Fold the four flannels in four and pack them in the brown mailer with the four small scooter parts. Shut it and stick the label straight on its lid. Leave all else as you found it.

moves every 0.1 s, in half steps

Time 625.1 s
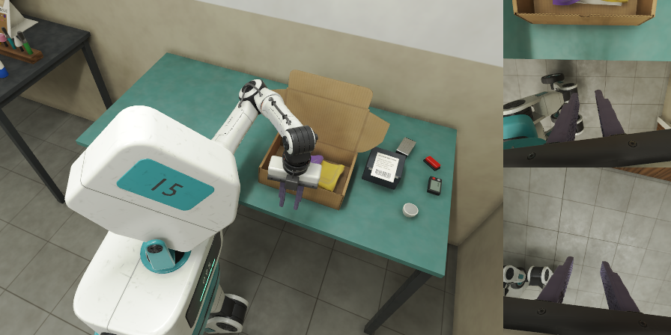C550 R522718198500600500465500406049e446666200 L530711391500600500597500476030e503668459

B556500501
B550500500
B544500500
B538500500
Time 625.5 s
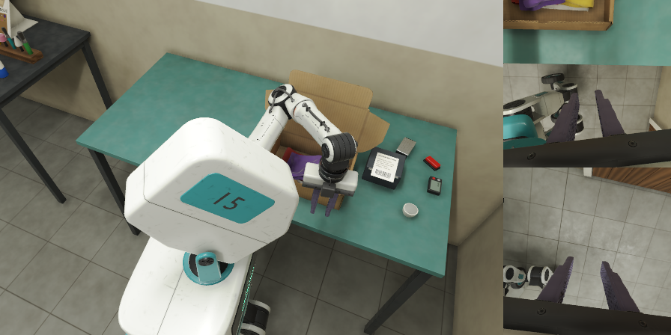C550 R543718193500600500465500406049e468666194 L551711386500600500597500476030e525668454

B532500500
B524500500
B516500500
B508500500
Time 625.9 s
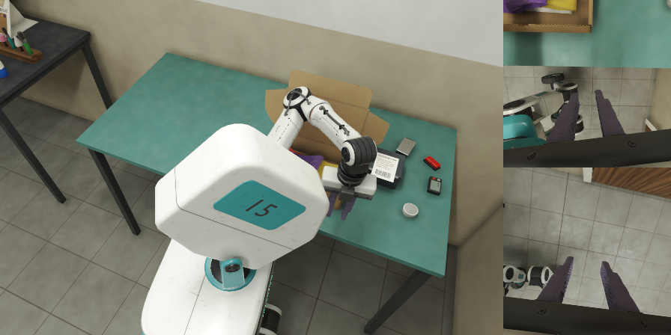C550 R552718191500600500465500406049e478666191 L560711384500600500597500476030e536668451

B503500502
B502500507
B504500514
B507500522
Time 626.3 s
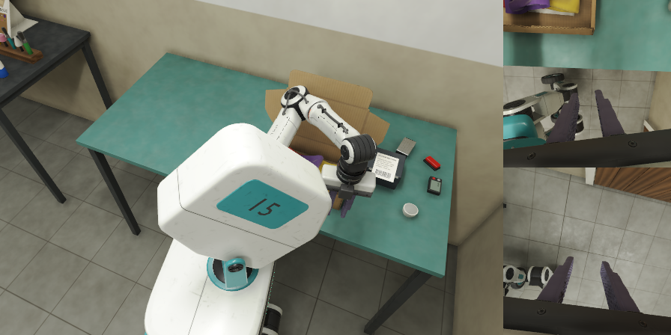C550 R557718193500600500468500405049e483666191 L559711386500600500598500479030e534668452

R502500500500498500500 B509501529
L500502502 B511501536
B513500543
R502500500 B515500549
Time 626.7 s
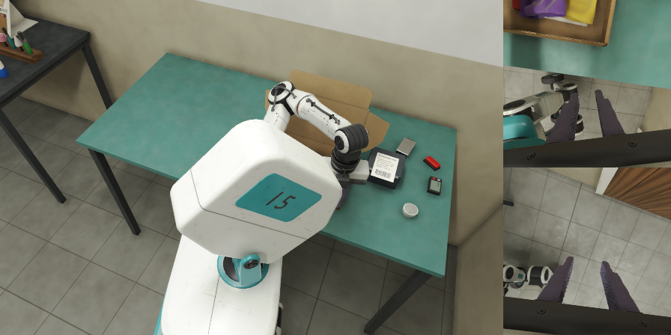C550 R578718203500600500480500402049e502666192 L557712395500600500600500491030e525668457

B517501555
R501500502 B519501561
L500500502 B520501566
B521501570
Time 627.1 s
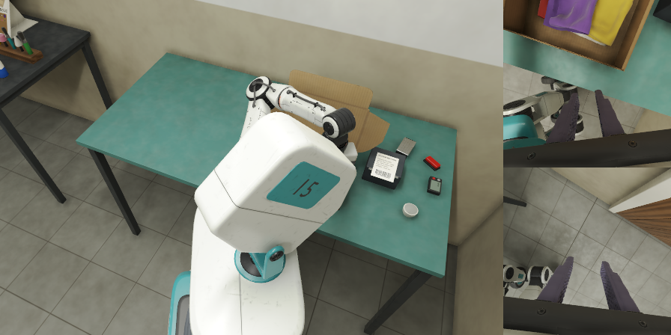C550 R608718224500600500499500400049e534666198 L551712408500600500600500510030e509668463

R500500500 B522502573
B523502577
B524502579
B524502581
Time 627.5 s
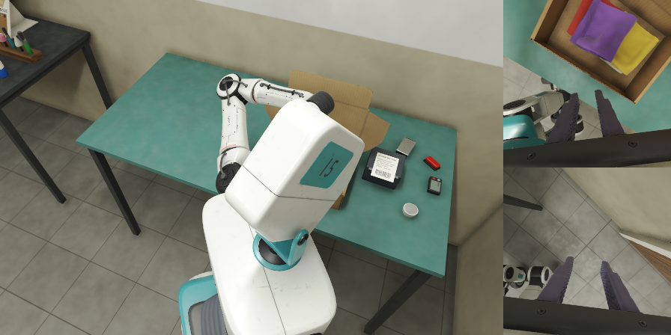C550 R639718257500600500523500403049e573666215 L540711423500600500595500533030e486668466

B525502583
B525502583
B525502583
B524502582
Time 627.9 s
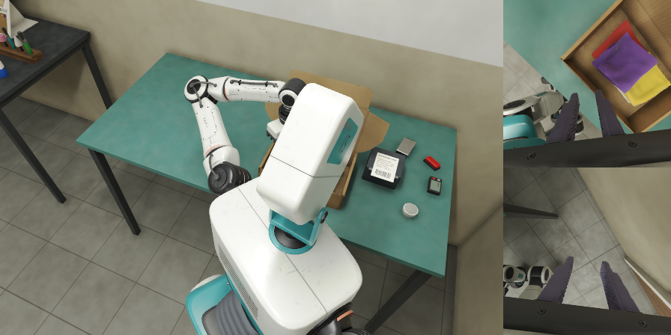C550 R663718300500600500547500412049e609666242 L525711435500600500583500556030e462668464

B524502580
B523501578
B522501575
B521501572
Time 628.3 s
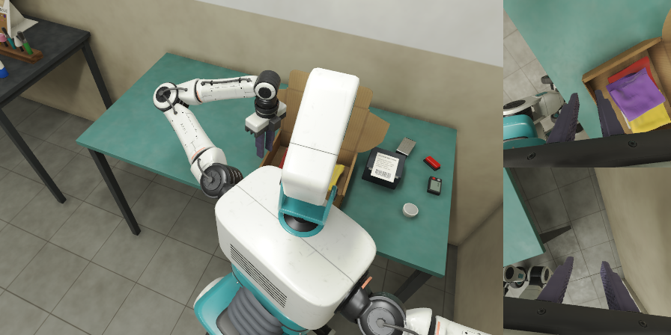C550 R674718343500600500566500425049e636666275 L508711443500600500568500573030e440668456

B521502568
B519501563
B517501557
B516501552
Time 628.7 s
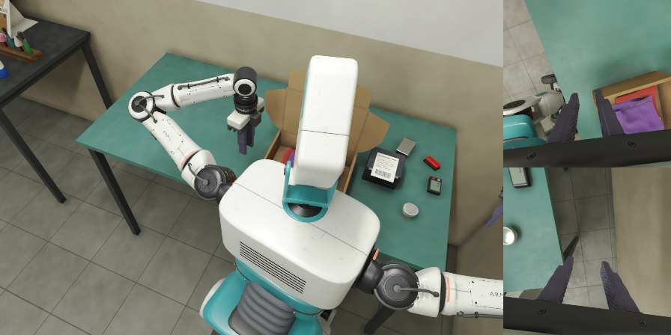C550 R675718379500600500579500438049e651666307 L494711446500600500553500585030e424668446

B514501546
R500500500 B512500540
B510500532
R501500496 B507500525
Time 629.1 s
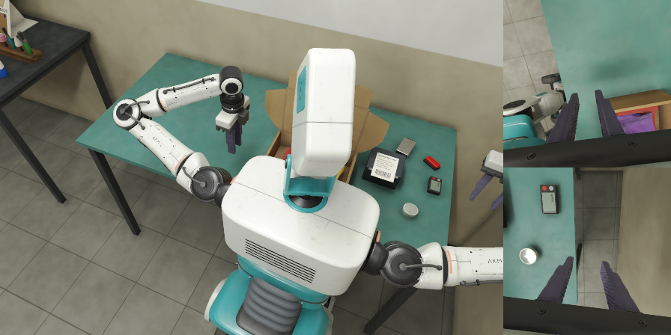C550 R673718401500600500585500448049e658666328 L486712447500600500543500590030e416668438

L502500500 B505500518
B503500511
L502500500
R500500498
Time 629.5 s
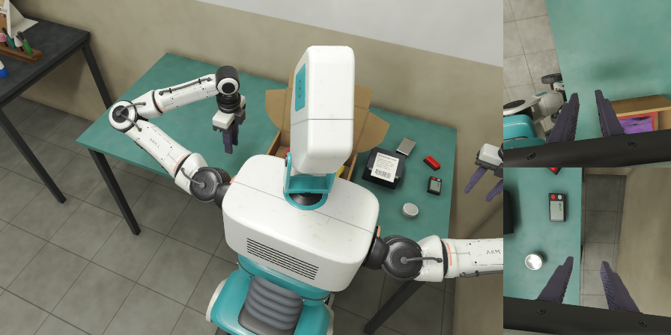C550 R672718406500600500587500450049e659666334 L484712447500600500540500591030e413668435

hold
hold
hold
R457504500505500497505
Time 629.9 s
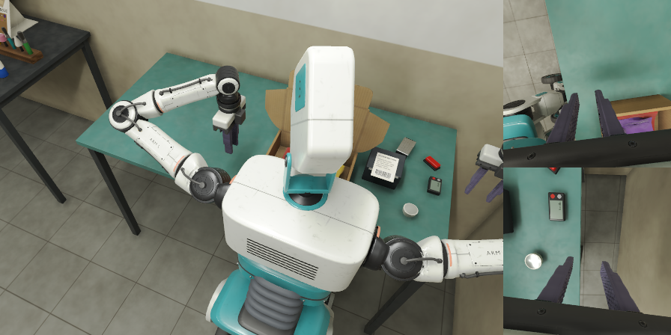C550 R671718406500600500587500450049e659666333 L484712447500600500541500591030e413668435

R414510498510500494510
R402512497512500493500
R409516501512500495507
R419520503512500495500
